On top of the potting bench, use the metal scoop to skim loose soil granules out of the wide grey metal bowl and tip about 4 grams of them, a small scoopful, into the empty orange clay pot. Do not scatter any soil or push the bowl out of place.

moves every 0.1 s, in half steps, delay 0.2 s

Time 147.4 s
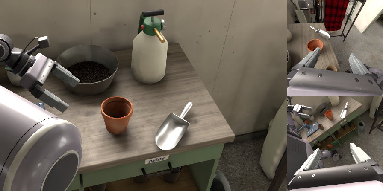C543 R521673335481565574596528500094e528691246 L464689446580558486485497401094e378708423

hold
R500494500 L500494500
R500480500e500480500 L500480500e499482502
R500464500e500464500 L500464500e500464500
R500452500e502454501 L500452500e499454502
R500450500e503452503 L500450500e500454506
R500454500e503456503 L500454500e500458504
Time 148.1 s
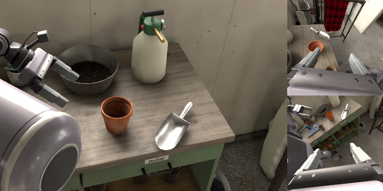C543 R521668335481565574596528500094e528687246 L464683446580558486485497401094e379704424

R500464500e498462499 L500464500e501462496
R500480500e493476495 L500480500e501472487
hold
hold
hold
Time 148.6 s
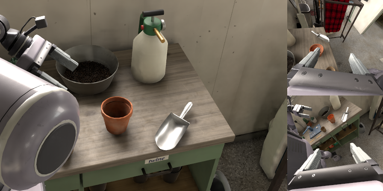C543 R521659335481565574596528500094e528676246 L464674446580558485485497401094e379694423

hold
L524498505507504505466
L549496512516508508500
L575494518525514514500
L590492522530516518500
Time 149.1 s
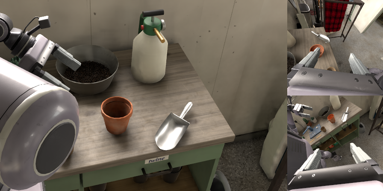C543 R521659335481565574596528500094e528676246 L467674447579560486483500402094e379693425

L598492525533518519500
L595492526532518517500
L581492523527514513500
L562494517522510510500
L532496510513506505500
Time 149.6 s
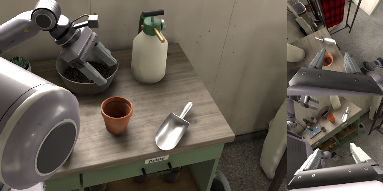C543 R521659335481565574596528500094e528676246 L490672453567574492466521408060e391673451

L511498504
hold
hold
hold
L500500500
L502502501
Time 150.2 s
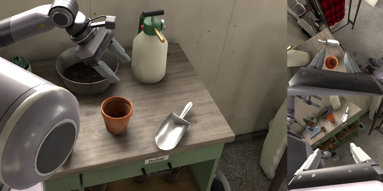C543 R521659335481565574596528500094e528676246 L496672454564576496462527411060e397664458

L504504501500502500500
L508506501
L510508502500504500500
L512510502501506498500e510510502
L514512503503506499500e512514502
L516514504503506499500e512512502
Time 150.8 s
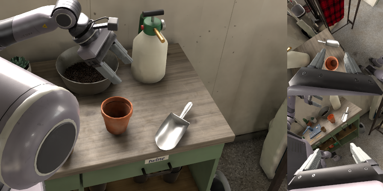C543 R521659335481565574596528500094e528676246 L498673455564576495460527412060e398663459

L518516503503508497500e510510502
L521518502503508497500e516514502
L523520500503510497500e518514503
L526522499505512498500e520512503
L528526500505512498500e522512504
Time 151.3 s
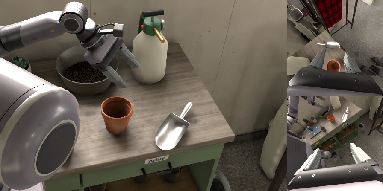C543 R521659335481565574596528500094e528676246 L503677455565575492455530416060e401666459

L530526499507512498500e524512505
L531526497507514498500e524512505
L534526496509516499500e526510506
L534528494511516498500e530510505
L536530495511516498500e530508505
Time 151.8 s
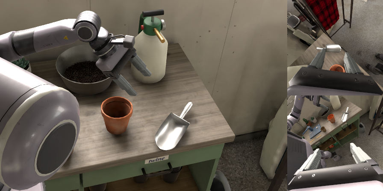C543 R521659335481565574596528500094e528676246 L511684455565575488446536424060e407669460

L537530493513518499500e530506505
L537530493515518499500
L537530493517520500500e536502505
L536530495517520500500e534498507
L534530496519520501500e532494506
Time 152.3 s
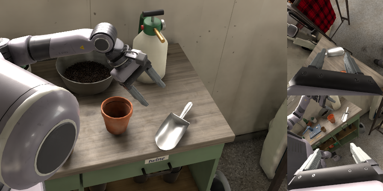C543 R521659335481565574596528500094e528676246 L521692453564576488435545438060e415671462

L531530497521520502500e532490506
L530528499523520502500e532488506
L529528503523520502500e529486507
L528526506525520501500e528484506
L524524509525520501500e526482506
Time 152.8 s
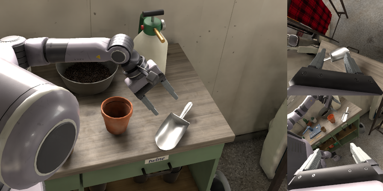C543 R521659335481565574596528500094e528676246 L530700453561579491425553461060e424669463

L521520512525520503500e524480505
L518518515525518503500e522482504
L516518519526518504500e522478504
L515516523526516506500e522478504
L512512526526516506500e520476503
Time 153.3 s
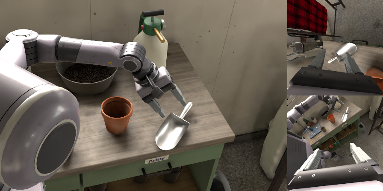C543 R521659335481565574596528500094e528676246 L536706456558581499419557488060e432665465

L509512527524514505500e514478503
L506508528525514503500e512478502
L506506530522512504500e512478502
L504504529522510504500e510482502
L502502529519510505500e508484501
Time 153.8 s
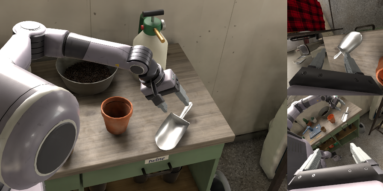C543 R521659335481565574596528500094e528676246 L538709463555583510417554512060e436659466

L500502528518508505500e508482501
L501500526516506504500e508482501
L500500523514506503500e502490501
L499498519512506502500e502490501
L498500516509504504500e502488501
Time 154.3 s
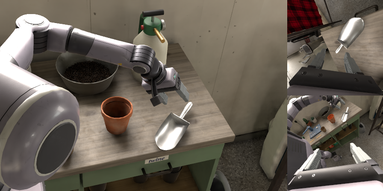C543 R521659335481565574596528500094e528676246 L539709470553582520416548527060e439654466

L499500513506502502500
L499500508504502501500
hold
L499500502
hold
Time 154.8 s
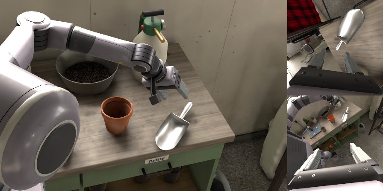C543 R521659335481565574596528500094e528676246 L539709474552582523416544532060e439652466

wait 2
L509512510508502507500
L521524523515504516500
L535538537524508526500
L542546546530510533500
L544552547531510536500
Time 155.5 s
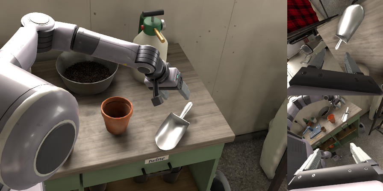C543 R521659335481565574596528500094e528676246 L541712476548584527415538536060e444653465

L541552544528510532500
L533554538521508523500
L523556530515504512500
L513558522507502505500
L509554516
